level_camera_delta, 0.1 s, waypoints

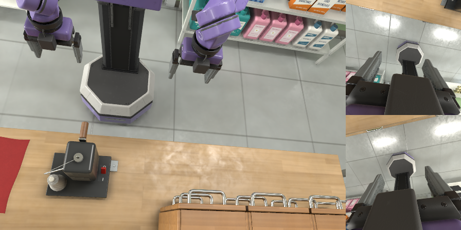R -188 623 415, 0 100 0, -100 0 3, 94. L 166 588 371, -3 100 -2, -100 -3 1, 94. Camera 1789, 18 91 38, 98 -20 0

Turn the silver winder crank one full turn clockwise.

R500500500 L477513496494498507500
